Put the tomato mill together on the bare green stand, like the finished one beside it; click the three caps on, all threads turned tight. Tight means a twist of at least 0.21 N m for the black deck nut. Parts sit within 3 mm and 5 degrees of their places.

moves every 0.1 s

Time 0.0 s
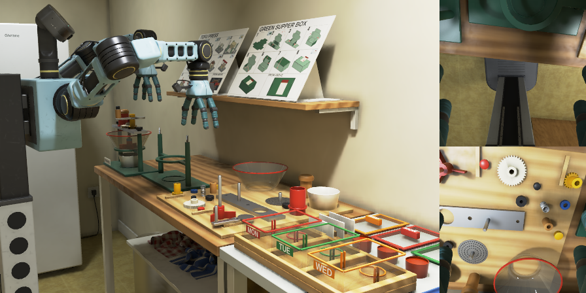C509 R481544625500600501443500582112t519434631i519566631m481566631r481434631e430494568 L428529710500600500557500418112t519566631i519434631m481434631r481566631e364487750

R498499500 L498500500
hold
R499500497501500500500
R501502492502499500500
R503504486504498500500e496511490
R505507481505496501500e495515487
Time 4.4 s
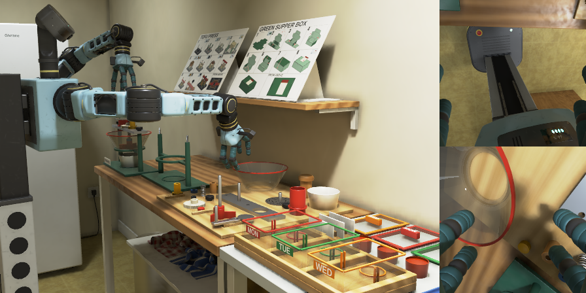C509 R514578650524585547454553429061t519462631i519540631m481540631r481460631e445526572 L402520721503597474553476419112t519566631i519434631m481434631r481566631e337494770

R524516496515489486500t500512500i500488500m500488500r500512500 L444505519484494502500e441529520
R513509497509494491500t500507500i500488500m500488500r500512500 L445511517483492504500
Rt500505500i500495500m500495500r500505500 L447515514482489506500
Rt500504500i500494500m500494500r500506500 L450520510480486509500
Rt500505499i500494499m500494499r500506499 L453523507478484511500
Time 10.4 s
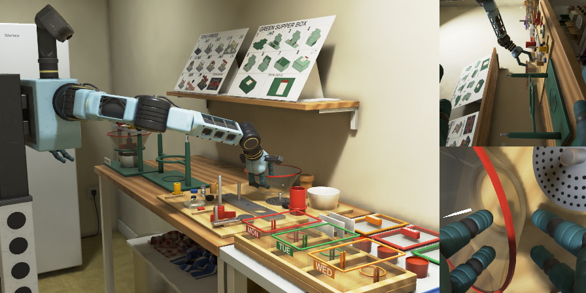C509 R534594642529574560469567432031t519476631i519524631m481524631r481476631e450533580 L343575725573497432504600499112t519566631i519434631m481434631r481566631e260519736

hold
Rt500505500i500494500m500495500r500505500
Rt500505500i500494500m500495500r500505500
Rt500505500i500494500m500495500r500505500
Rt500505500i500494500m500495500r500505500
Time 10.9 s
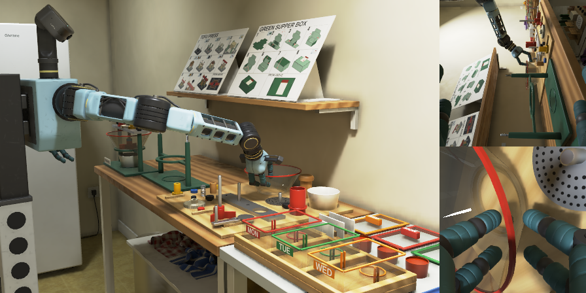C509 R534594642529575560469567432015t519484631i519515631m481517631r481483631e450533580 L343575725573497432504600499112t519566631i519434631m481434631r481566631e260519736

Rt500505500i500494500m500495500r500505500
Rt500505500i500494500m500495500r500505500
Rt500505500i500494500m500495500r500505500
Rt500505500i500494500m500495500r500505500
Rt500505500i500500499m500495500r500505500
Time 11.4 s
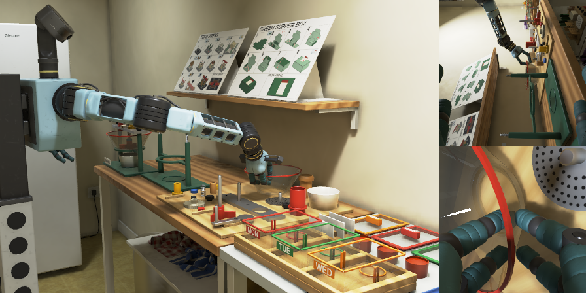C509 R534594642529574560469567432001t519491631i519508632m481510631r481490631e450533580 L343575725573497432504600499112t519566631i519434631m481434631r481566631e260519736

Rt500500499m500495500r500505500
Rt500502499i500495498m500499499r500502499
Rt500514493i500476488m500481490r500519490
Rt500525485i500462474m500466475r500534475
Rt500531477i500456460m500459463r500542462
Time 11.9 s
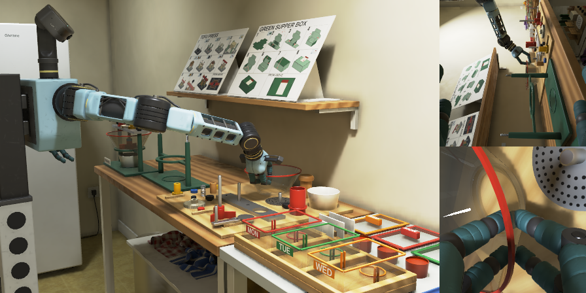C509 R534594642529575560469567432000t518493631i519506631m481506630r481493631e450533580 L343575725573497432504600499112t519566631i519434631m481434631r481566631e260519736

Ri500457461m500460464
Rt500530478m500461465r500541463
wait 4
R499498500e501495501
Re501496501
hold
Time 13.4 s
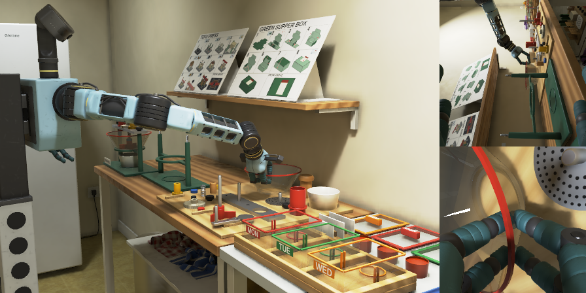C509 R534593643529575560469566432000t518494630i519506631m481505630r481493630e450531580 L343575725573497432504600499112t519566631i519434631m481434631r481566631e260519736

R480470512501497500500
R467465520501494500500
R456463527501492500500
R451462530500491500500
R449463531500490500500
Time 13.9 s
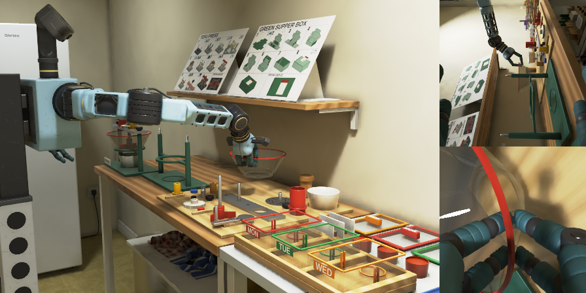C509 R521579651524575562474567430000t518494630i519506631m481505630r481493630e445527573 L343575725573497432504600499112t519566631i519434631m481434631r481566631e260519736

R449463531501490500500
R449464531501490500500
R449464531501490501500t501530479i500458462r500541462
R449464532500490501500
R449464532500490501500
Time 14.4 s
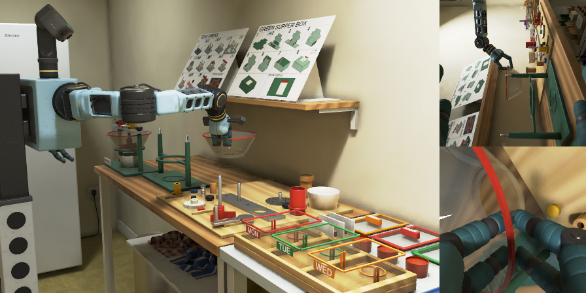C509 R499564664515575565484566427000t518494630i519506631m481505630r481493630e442525569 L343575725573497432504600499112t519566631i519434631m481434631r481566631e260519736

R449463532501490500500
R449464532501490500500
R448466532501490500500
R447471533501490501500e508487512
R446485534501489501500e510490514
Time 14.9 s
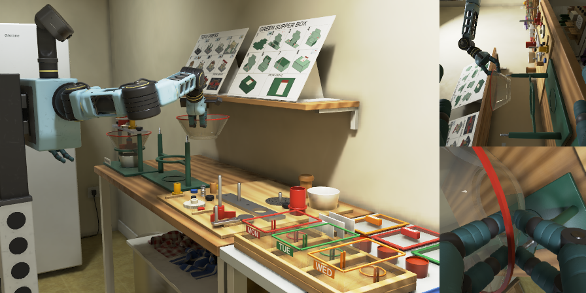C509 R477549678506575566494567426000t518494630i519506631m481505630r481493630e445522572 L343575725573497432504600499112t519566631i519434631m481434631r481566631e260519736

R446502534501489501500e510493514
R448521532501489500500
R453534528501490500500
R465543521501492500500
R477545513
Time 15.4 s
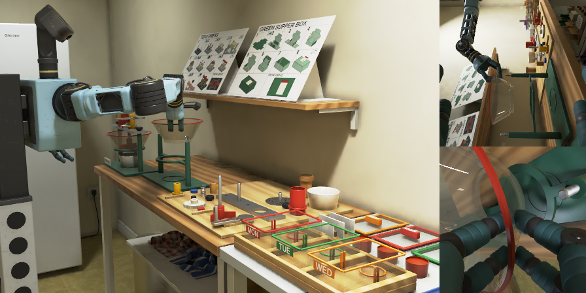C509 R456557692497575567506567426000t518494630i519506631m481505630r481493630e449521579 L343575725573497432504600499112t519566631i519434631m481434631r481566631e260519736

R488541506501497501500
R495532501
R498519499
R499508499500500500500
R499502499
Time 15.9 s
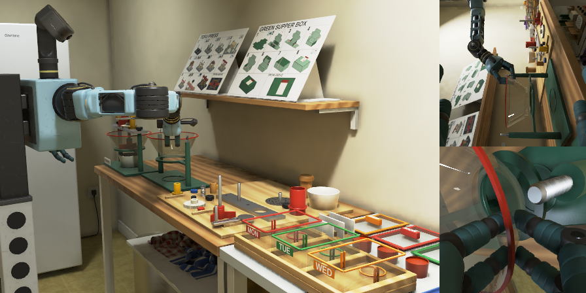C509 R453570693494574567507567426000t518494630i519506631m481505630r481493630e450524580 L343575725573497432504600499112t519566631i519434631m481434631r481566631e260519736

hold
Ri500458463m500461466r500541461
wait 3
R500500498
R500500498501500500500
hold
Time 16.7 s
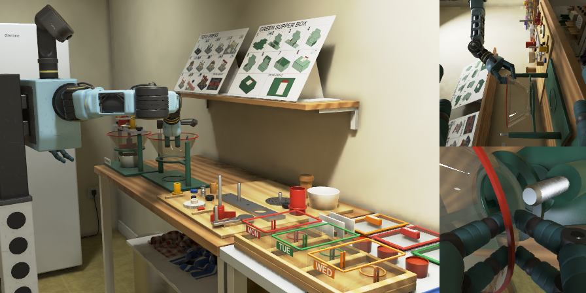C509 R453570693494574567507567426000t518494630i519506631m481505630r481493630e450524580 L343575725573496432504600499112t519566631i519434631m481434631r481566631e260519736

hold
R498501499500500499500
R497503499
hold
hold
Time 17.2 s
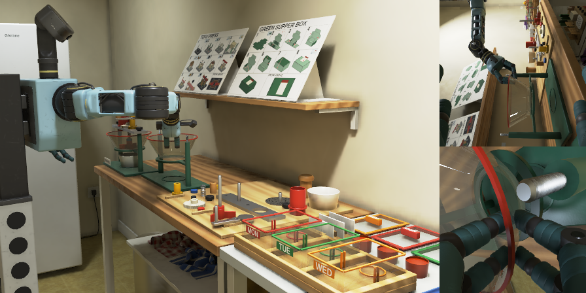C509 R453571693495575566507567426000t518494630i519506631m481505630r481493630e450525580 L343575725573497432504600499112t519566631i519434631m481434631r481566631e260519736

R499501499500500500500
R499503499
R499504499
R499504499
hold
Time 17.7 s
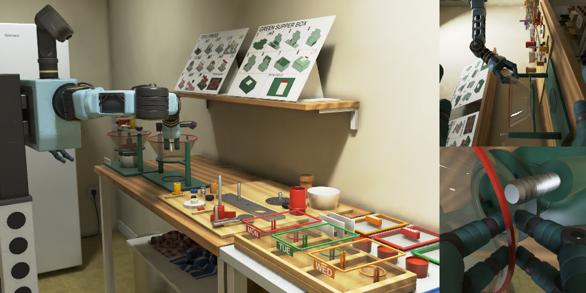C509 R452573693495575566507566425000t518494630i519506631m481505630r481493630e450525580 L343575725573497432504600499112t519566631i519434631m481434631r481566631e260519736

hold
hold
R499502500
R499505500
R499507500
R499507501t500523486i499465475m499468477r500535473
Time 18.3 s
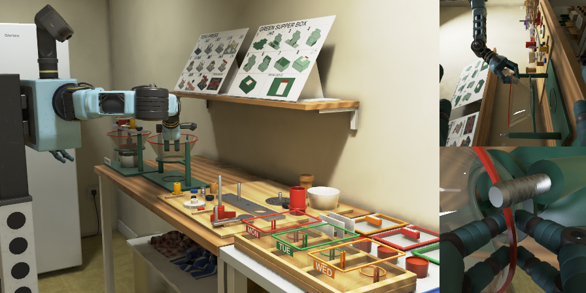C509 R453574693495575566507566426000t518494630i519506631m481505630r481494630e450526580 L343575725573497432504600499112t519566631i519434631m481434631r481566631e260519736

R499505501t500508496i500487494m500488494r500514493
Rt500499500i500501500m500501500r500499500
Rt500497500i500503500m500503500r500497500
Rt500495500i500504499m500504499r500495500
Rt500484500i500515499m500515500r500484500
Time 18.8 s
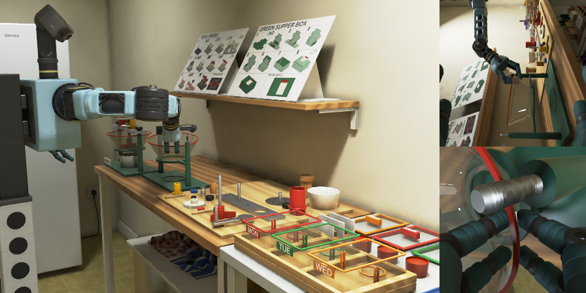C509 R452575693495575566507567426003t518491630i519510631m481509630r481490630e450526580 L343575725573497432504600499112t519566631i519434631m481434631r481566631e260519736

Ri500517499m500516500r500486500
Rt500490501i500512500m500511501
Ri500504500r500496500
Ri500499500
hold
hold
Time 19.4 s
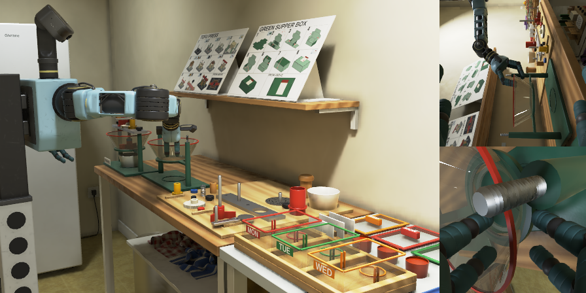C509 R452576693495575566507566426030t518477631i519523631m481523631r481477631e451526581 L343575725573497432504600499112t519566631i519434631m481434631r481566631e260519736

R500491494
R500483488t500501500m500499500
R502478478499501499500t500505499i500494499m500493499r500506499
R504479469497501498500t500501500i500500501m500499500r500500501
R508488457494501496500t500506498i500493498m500492498r500507498
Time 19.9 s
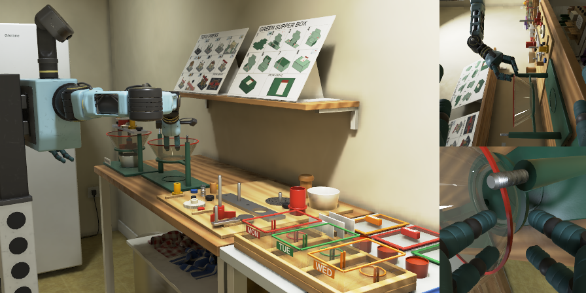C509 R454569685497576565507565424025t518479631i519521631m481520631r481479631e447525575 L343575725573496432504600499112t519566631i519434631m481434631r481566631e260519736

R512498447492502494500t500499500i500501500m500502500r500499500
R516507441490502492500i500501500r500499500
R522510440489503491500r500497501
R530511444488503491500m500502501
R539512451488503491500
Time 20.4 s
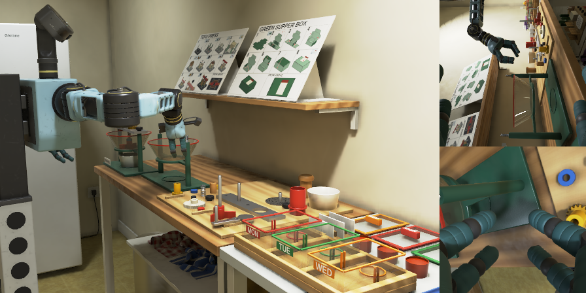C509 R463572661509584554512553416026t518479631i519521631m481522631r481479631e433527561 L343574725573496432504600499112t519566631i519434631m481434631r481566631e260519736

R549513461488503491500
R555514470489503491500
R560514476489503491500
R562514480489504491500
R562513481489504491500
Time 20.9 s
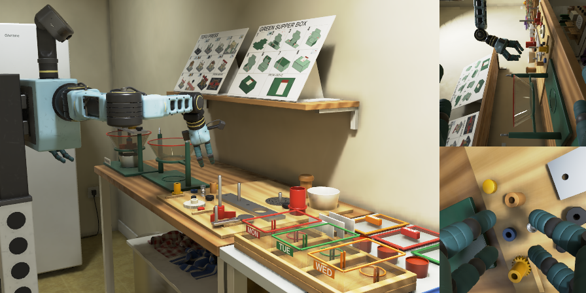C509 R488577649521589539513537408026t518479631i519521631m481522631r481479631e435527562 L343575725573497432504600499112t519566631i519434631m481434631r481566631e260519736

R562513481489504491500
R561513481489503491500e520496520 Le501500500
R561513481489503490500
R562512481489503490500
R562513481489503490500
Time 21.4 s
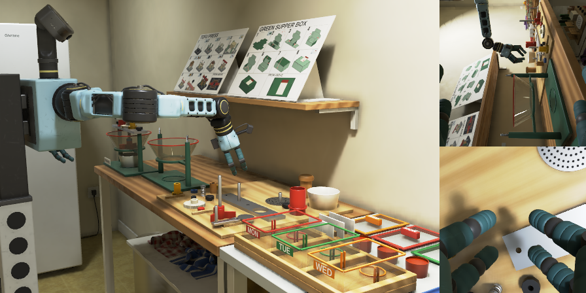C509 R515583641534591524513521403026t518479631i519521631m481522631r481479631e444526571 L343575725573497432504600499112t519566631i519434631m481434631r481566631e260519736

R562513482490503490500
R562514481490503490500
R561513481490503490500
R559513482489503491500
R549510485491503492500
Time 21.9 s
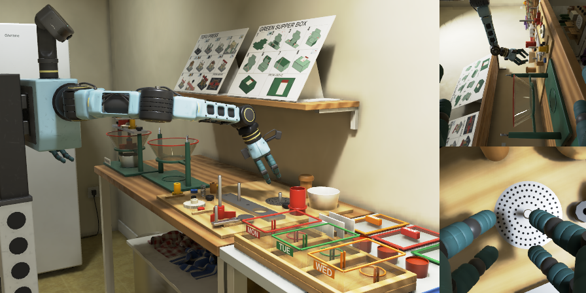C509 R542589633545589510510506401026t518479631i519521631m481522631r481479631e453527585 L343575725573497432504600499112t519566631i519434631m481434631r481566631e260519736

R538507489493503493500
R522504493
R510501496
hold
hold
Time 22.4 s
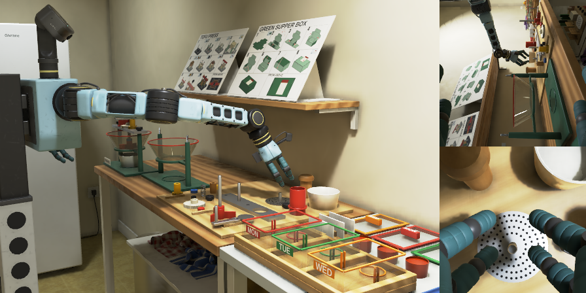C509 R550590631550587505508501400026t518479631i519521631m481522631r481479631e456529592 L343575725573497432504600499112t519566631i519434631m481434631r481566631e260519736

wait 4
R499500500
hold
hold
R499507500
R498515500
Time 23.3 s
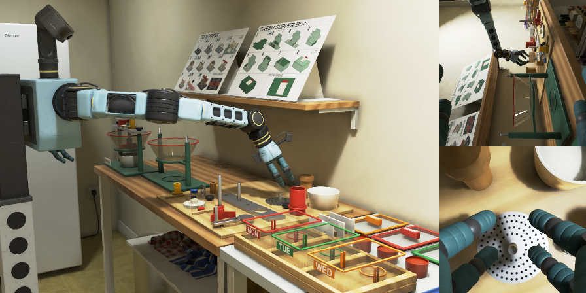C509 R550591631550587505508500400026t518479631i519521631m481522631r481479631e456529593 L343575725573497432504600499112t519566631i519434631m481434631r481566631e260519736

R498520500
R498521500499500500500
R499519500
R499516500
R499510500
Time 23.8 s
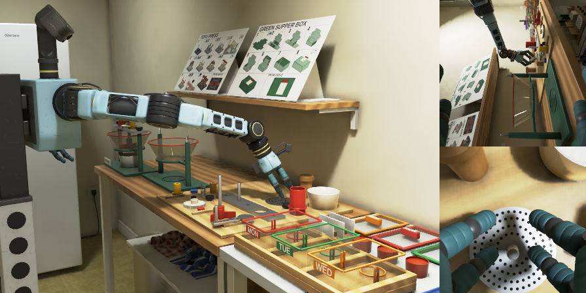C509 R549600631550587504508499400026t518479631i519521631m481522631r481479631e456532595 L343575725573497432504600499112t519566631i519434631m481434631r481566631e260519736

hold
hold
Rt500504500i500496500m500494499r500505500
Rm500494499
Rt500505500m500495500
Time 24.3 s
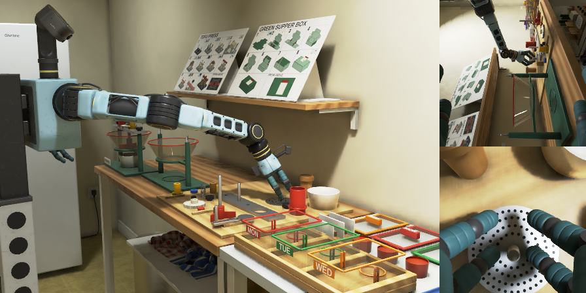C509 R549601631550587504508500400021t518481631i519519631m481518631r481481631e456533595 L343575725573497432504600499112t519566631i519434631m481434631r481566631e260519736

Rt500504500i500496500m500496500r500505500
Rt500504500i500496500m500496500r500505500
Rt500504500m500495500
Rt500504500i500496500m500496500r500505500
Rt500505500i500496500m500496500r500505500
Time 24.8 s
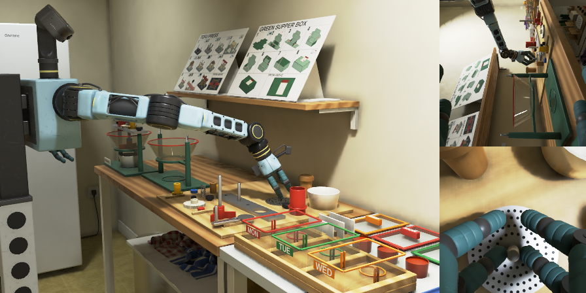C509 R549601631550587504508500400010t518488631i519514631m481513631r481487631e456533595 L343575725573497432504600499112t519566631i519434631m481434631r481566631e260519736

Rt500505500m500501500r500499500
Rt500505501i500496501r500499500
Rt500505500i500496500
Ri500496501
Ri500495500
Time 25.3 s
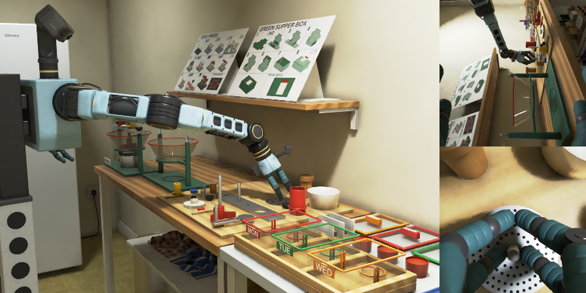C509 R549601631550587504508500400000t518495631i519509632m481514631r481487631e456533595 L343575725573497432504600499112t519566631i519434631m481434631r481566631e260519736

Rt500504498i500495498m500494498r500506498
Rt500514493i500480489m500479491r500522490
Rt500509495i500487493m500486494r500514494
Rt500503499i500496498m500496499r500505498
Rt500502499i500497498
R499497499i500497498
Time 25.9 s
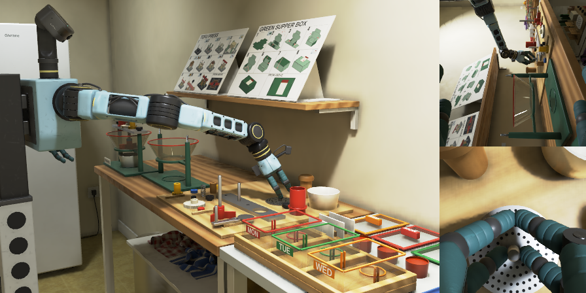C509 R549601631550587504508500400000t518495631i519508631m481513631r481489631e456533595 L343575725573497432504600499112t519566631i519434631m481434631r481566631e260519736

R499489499t500502499m500495498r500505498
R498478501
R493466507e499483492
R485459515
R474461526
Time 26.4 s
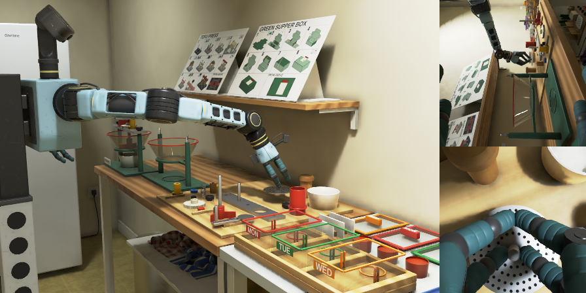C509 R547590634550586504509500400000t518495631i519508631m481513631r481489631e456528592 L343575725573497432504600499112t519566631i519434631m481434631r481566631e260519736

R464466537
R458471544
R456473547i500497498
R456473547
R455473547
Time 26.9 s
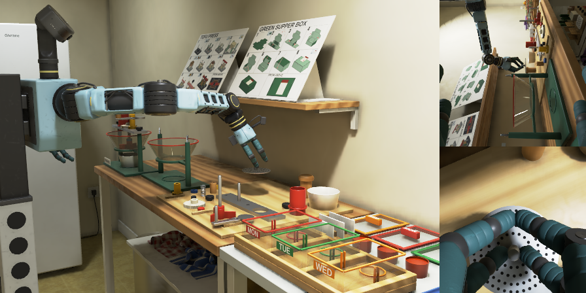C509 R529578653550586504508499400000t518496631i519509630m481513631r481488631e455523590 L343575725573497432504600499112t519566631i519434631m481434631r481566631e260519736

R455473547
R455473548
R455474547e505486521
R455473548e505484525
R455473547e505483530
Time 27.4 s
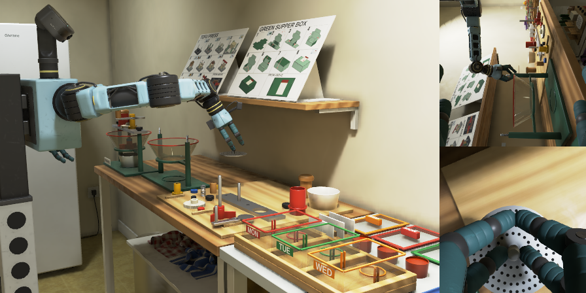C509 R510567673550586504508500400000t518496631i519509630m481513631r481488631e457518597 L343575725573496432504600499112t519566631i519434631m481434631r481566631e260519736

R456473547e504484533
R456474547500500500500
R456474547
R455475546
R454477545
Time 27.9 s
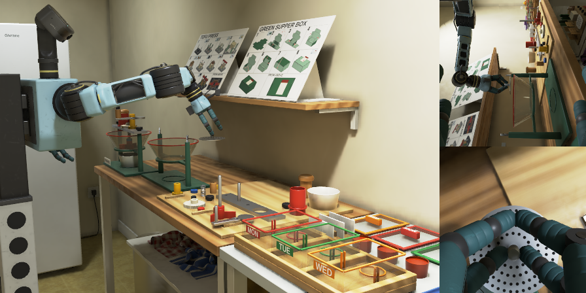C509 R491556693550586504508499400000t518496631i519509630m481513631r481488631e458511613 L343575725573496432504600499112t519566631i519434631m481434631r481566631e260519736

R451484543
R448494540
R445508535i500496499
R444520529e493501535
R445529524e493505532
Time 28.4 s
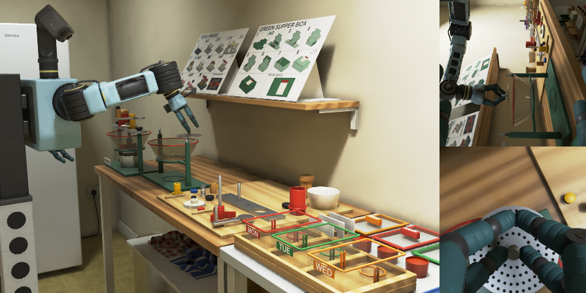C509 R468558710550586503508499400000t518496631i519509631m481513631r481488631e455508631 L343575725573496432504600499112t519566631i519434631m481434631r481566631e260519736

R448534519e493508530
R459539514
R472542508
R486538503
R495530500
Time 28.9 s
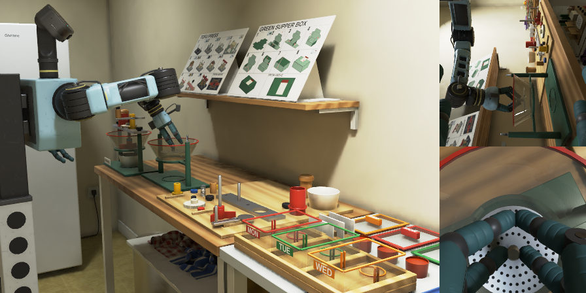C509 R454575715550586503508499400000t518496631i519509631m481513631r481488631e453514642 L343575725573496432504600499112t519566631i519434631m481434631r481566631e260519736

R499518499
R500508498501499500500
R499501498
hold
hold
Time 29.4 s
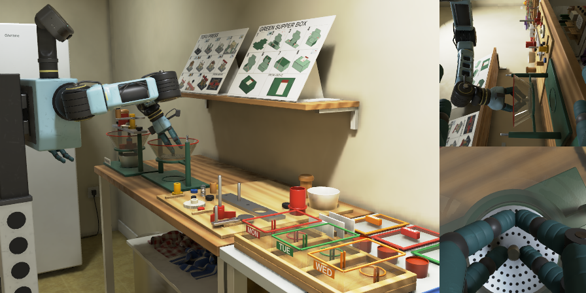C509 R454578715550586505509500400000t518496631i519509631m481513631r481488631e453516642 L343575725573496432504600499112t519566631i519434631m481434631r481566631e260519736

hold
hold
hold
hold
hold
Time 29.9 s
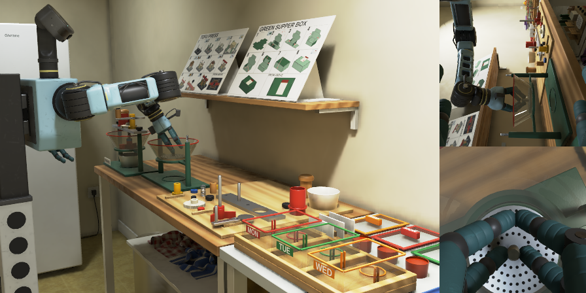C509 R454578715550586505509500400000t518496631i519509631m481513631r481488631e453516642 L343575725573496432504600499112t519566631i519434631m481434631r481566631e260519736

hold
hold
R500500498
R500502498500500499500
hold
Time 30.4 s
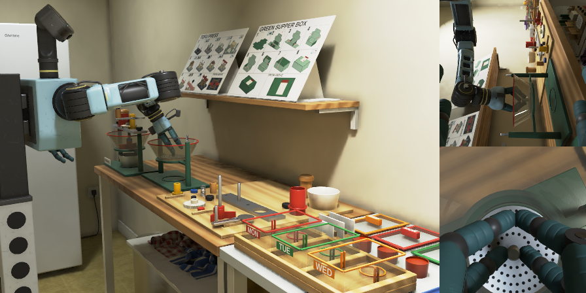C509 R454579715551586504509500400000t518496631i519509631m481513631r481488631e453516642 L343575725573496432504600499112t519566631i519434631m481434631r481566631e260519736

R500501498
R500501498
R500502498t500501499
R500503499
R499503499
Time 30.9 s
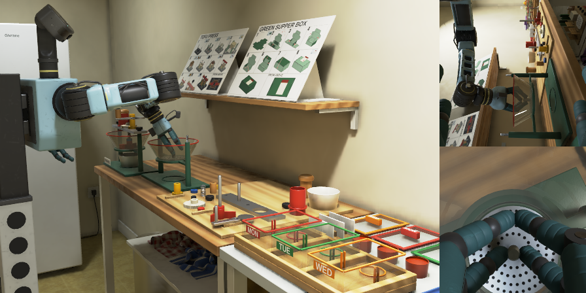C509 R454580715551586504509500400000t518495630i519508631m481513631r481488631e453517642 L343575725573496432504600499112t519566631i519434631m481434631r481566631e260519736

R499502499t500502499
hold
hold
hold
hold
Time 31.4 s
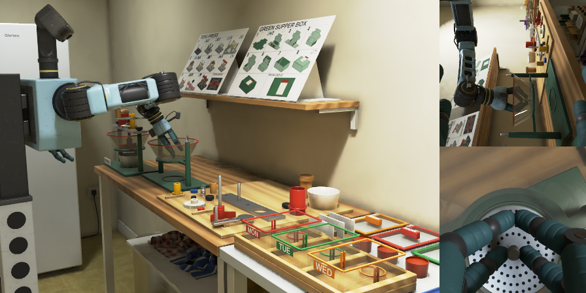C509 R454580715551586504509500400000t518495630i519508631m481513631r481488631e453517642 L343575725573496432504600499112t519566631i519434631m481434631r481566631e260519736

hold
R500502498
R500505498m500495498
Rt500497500i500501499m500498499r500502499
Rt500489501i500508501m500504500r500496500
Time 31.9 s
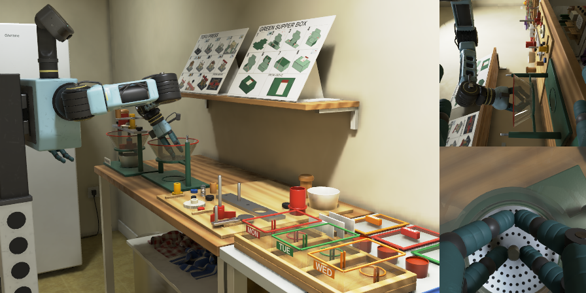C509 R454582715551586504509500400000t518493630i519509630m481513631r481488631e453518642 L343575725573496432504600499112t519566631i519434631m481434631r481566631e260519736

Rt500484501i500513501m500507500r500492500
Rm500507500r500491500
Rr500494500
hold
hold
Rt500501500i500500499
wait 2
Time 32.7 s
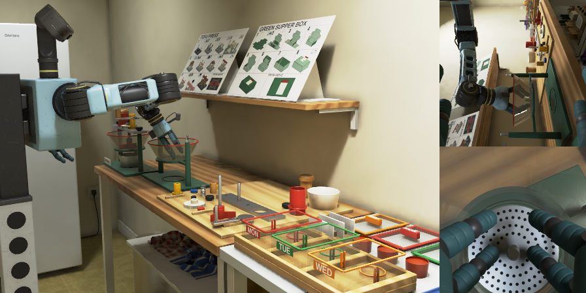C509 R454582715551586504509500400025t518480631i519521631m481521631r481479631e453518642 L343575725573496432504600499112t519566631i519434631m481434631r481566631e260519736

hold
hold
R500500498
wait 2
R500489497
R500478495t500499500r500499500
R503467486500498502500
R506461476499496503500
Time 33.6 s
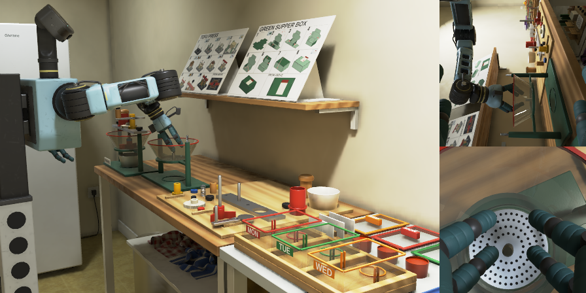C509 R455574712550586505510500401026t518479631i519521631m481521631r481479631e454515640 L343575725573496432504600499112t519566631i519434631m481434631r481566631e260519736

R511457463499494505500
R514456454499492506500
R516458448499491507500
R517463444498490508500
R517472440497490508500
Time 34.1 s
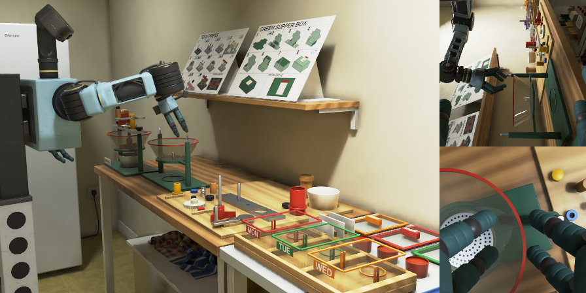C509 R461557692541591510523500403026t518479631i519521631m481521631r481479631e457509616 L343575725573496432504600499112t519566631i519434631m481434631r481566631e260519736

R518480437497490508500
R519491435496490507500
R520500434496491507500
R520506434495491507500
R519510434495491507500
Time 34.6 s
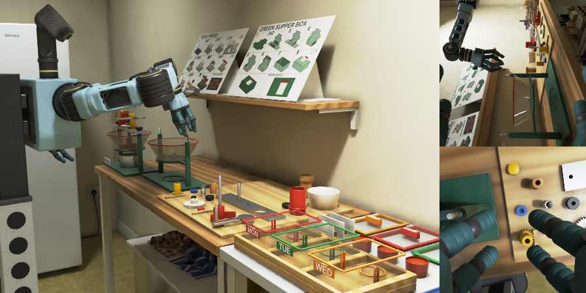C509 R470555665530595510537499407026t518479631i519521631m481521631r481479631e452515586 L343575725573497432504600499112t519566631i519434631m481434631r481566631e260519736

R519511434495491506500
R519511434496491506500
R519511434496491506500
R519511434496491507500
R519511435495491507500
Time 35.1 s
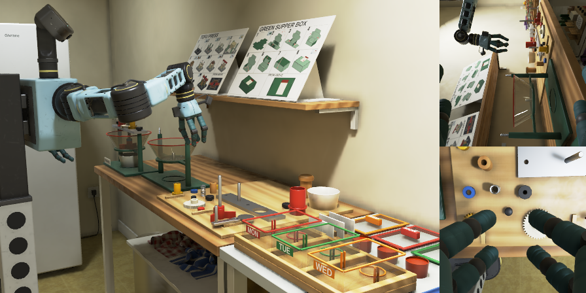C509 R478560637519598509550498413026t518479631i519521631m481521631r481479631e439523566 L343575725573497432504600499112t519566631i519434631m481434631r481566631e260519736

R519512435495491507500
R520512435495491506500
R520511435496491506500e477512484 Le500501500
R519511435496491506500
R519511435496491506500
